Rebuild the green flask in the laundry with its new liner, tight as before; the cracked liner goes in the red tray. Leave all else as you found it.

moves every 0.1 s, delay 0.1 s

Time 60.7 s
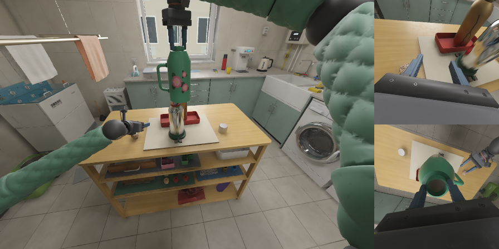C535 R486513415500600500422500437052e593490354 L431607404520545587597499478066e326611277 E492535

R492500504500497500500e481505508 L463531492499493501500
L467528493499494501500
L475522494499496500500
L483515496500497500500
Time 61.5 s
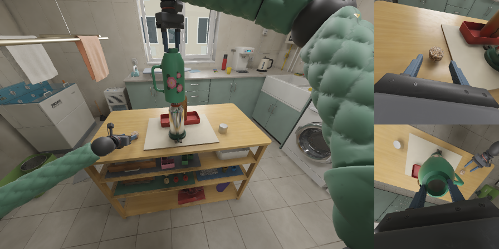C535 R480514418500600500426500433052e587491357 L409626401510547588599500489066e319611260 E492535

hold
hold
R503498498 L502498499
R504498499 L503498500
hold
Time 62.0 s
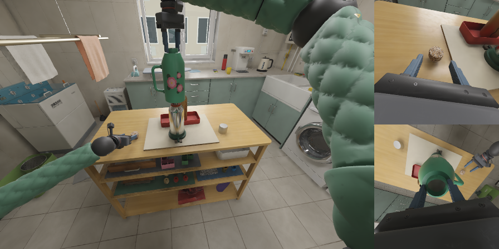C535 R481514418500600500426500433052e587491357 L410626401510547588599500489066e320611260 E492535

hold
hold
R501506498
R501516498
R502529499
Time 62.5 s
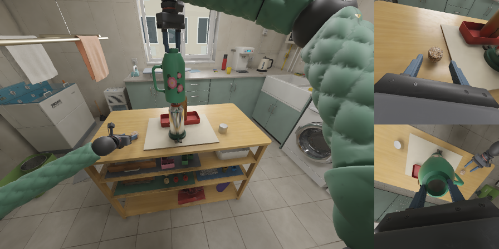C535 R481515418500600500426500433052e588491357 L410626401509547588599500489066e320611260 E492535

R502538499e503520509
R502546499e504523510
R502549499e503525511
R501552498e503527511
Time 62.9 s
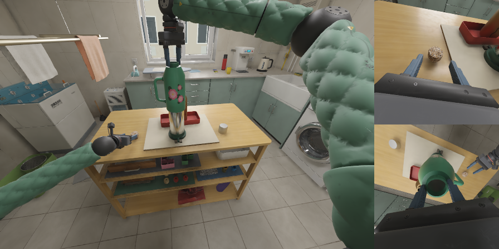C535 R481531418500600500426500433052e591498359 L410626401509547588599500489066e320611260 E492535

R501551498e502526510
R501550498e501526510
R502547499e499526510
R502540499e498524509
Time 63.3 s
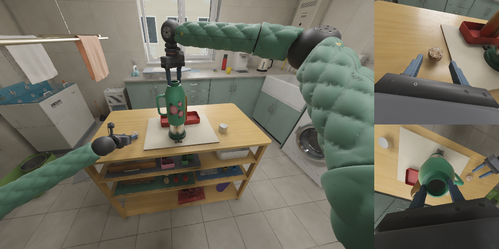C535 R481554418500600500426500433052e595507362 L410625401509547588599500489066e320611260 E492535

R501531499e497520508
R501522498e495515507
R501516498e496512505
R502513499e495511505
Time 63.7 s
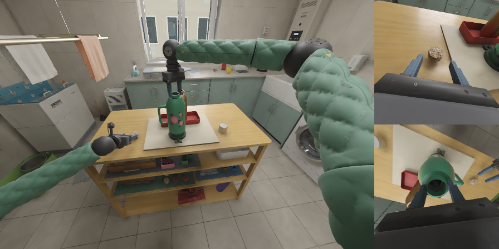C535 R481569418500600500426500433052e596514364 L410625401509547588599500489066e319611260 E492535

R502510499e495510505
R501505499e495508504
R501501499e495506503
Re494504503
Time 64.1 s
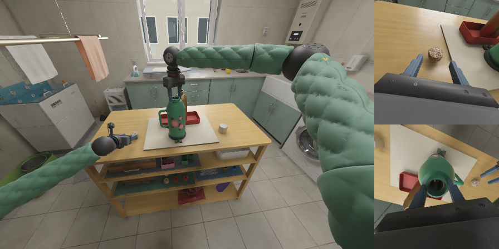C535 R481574418500600500426500433052e596517365 L410626401509547588599500489066e320611260 E492535

hold
hold
hold
hold
hold
